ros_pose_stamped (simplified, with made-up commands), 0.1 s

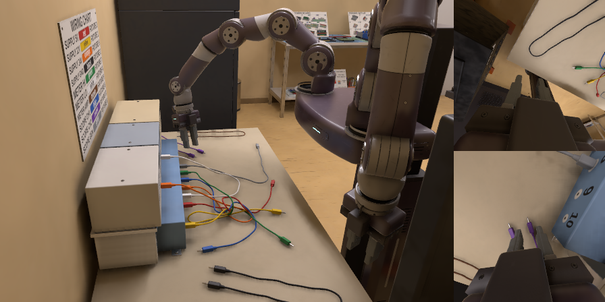R 475 -322 854, -13 21 -97, 84 54 0, 30. L 200 445 957, -10 -18 -98, 41 -90 12, 32. Base. Camera 551 933 1415, -15 -89 -43, -99 16 1
right_pose: {position: {x: 0.4746, y: -0.3218, z: 0.8538}, orientation: {x: -0.477, y: -0.870, z: -0.060, w: 0.107}}
right_gripper: {position: 0.0299}
left_pose: {position: {x: 0.2004, y: 0.4447, z: 0.9566}, orientation: {x: 0.973, y: 0.205, z: -0.069, w: 0.076}}
left_gripper: {position: 0.0316}
base: {forward: 0.0000, left: 0.0000, turn_left: 0.000}

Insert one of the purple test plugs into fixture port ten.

right_pose: {position: {x: 0.4746, y: -0.3215, z: 0.8531}, orientation: {x: -0.478, y: -0.870, z: -0.059, w: 0.104}}
left_pose: {position: {x: 0.2002, y: 0.4448, z: 0.9566}, orientation: {x: 0.973, y: 0.205, z: -0.069, w: 0.076}}
